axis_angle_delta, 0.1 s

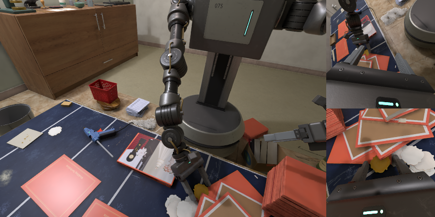R 685 92 16, 33 69 -65, 91 -42 2, 70. L 529 250 209, -4 -76 -65, -71 47 -52, 88. Camera 981 72 572, -72 -33 -61, -44 90 3

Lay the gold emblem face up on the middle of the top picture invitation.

right position: 0.1 -0.1 0.0; rotation: -1.00 -0.05 0.08 0.1; gripper: 6.7
left position: 0.0 0.0 0.0; rotation: -0.07 -0.32 0.94 0.1
